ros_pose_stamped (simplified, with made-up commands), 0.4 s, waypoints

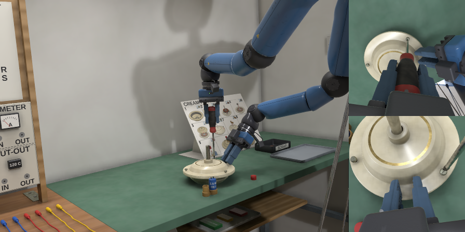R 506 -111 64, 34 58 -74, 86 -51 0, 19. L 567 -121 217, 0 0 -100, -89 -45 0, 30. Base. Camera -80 1169 438, 53 -84 -14, -85 -53 -6
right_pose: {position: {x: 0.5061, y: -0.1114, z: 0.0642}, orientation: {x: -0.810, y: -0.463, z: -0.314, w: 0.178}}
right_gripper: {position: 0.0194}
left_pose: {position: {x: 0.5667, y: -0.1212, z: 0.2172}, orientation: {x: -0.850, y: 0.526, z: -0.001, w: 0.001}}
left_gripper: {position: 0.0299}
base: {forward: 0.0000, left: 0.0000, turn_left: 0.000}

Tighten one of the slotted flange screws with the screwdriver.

right_pose: {position: {x: 0.5050, y: -0.1115, z: 0.0607}, orientation: {x: -0.811, y: -0.464, z: -0.310, w: 0.178}}
right_gripper: {position: 0.0195}
left_pose: {position: {x: 0.5669, y: -0.1211, z: 0.2148}, orientation: {x: -0.996, y: 0.084, z: -0.001, w: 0.000}}
left_gripper: {position: 0.0003}
